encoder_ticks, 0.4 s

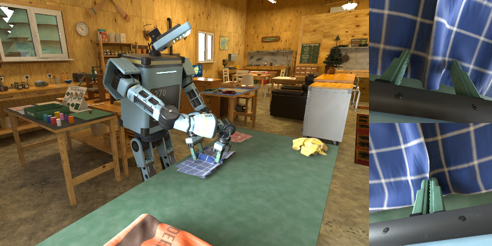R joints 63 -4 -71 47 62 -90 -134, 454 7 820, -23 0 -97, -3 100 0, 2. L joints 37 12 -72 105 16 -97 75, 325 1 816, 29 0 -96, 3 -100 0, 67. Torso joints 520. Base. Camera 989 -977 1374, -59 75 -29, 79 61 -2
2770,2005,1237,2584,2752,1021,523,2,2465,2183,1234,3238,2234,939,2899,67,520,0,0,2048

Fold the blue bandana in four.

2770,2005,1237,2584,2752,1021,523,2,2464,2183,1234,3236,2233,940,2899,80,520,0,0,2048
